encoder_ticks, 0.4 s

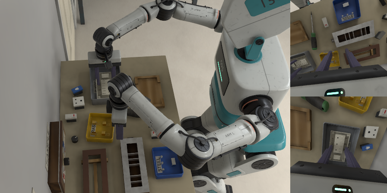R joints 101 10 -101 53 -76 89 -55, 593 -94 45, 0 0 -100, 99 11 0, 52. L joints 109 34 -94 79 -76 99 -137, 524 198 131, 0 0 -100, 5 100 0, 56. Torso joints 205. Base. Camera 510 872 1243, -6 -59 -80, -100 2 5
3194,2166,898,2648,1182,3062,1421,52,3289,2432,977,2945,1189,3179,491,56,205,0,0,2048

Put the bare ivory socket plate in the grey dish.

3297,2226,912,2760,1239,3128,1477,52,3288,2431,977,2946,1188,3178,491,56,205,0,0,2048
